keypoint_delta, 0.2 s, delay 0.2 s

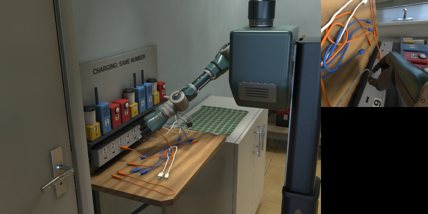R -93 559 1386, -64 70 30, -43 -1 -90, 5, tips 16 32 124, 16 59 126, 6 45 62, -10 43 56, -22 42 51. Base. Camera 625, -1 29 96, 100 3 0

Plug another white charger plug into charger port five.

R496499500499497503504500512t501512496i501489496m500500501r500500500l501499500 B500500500
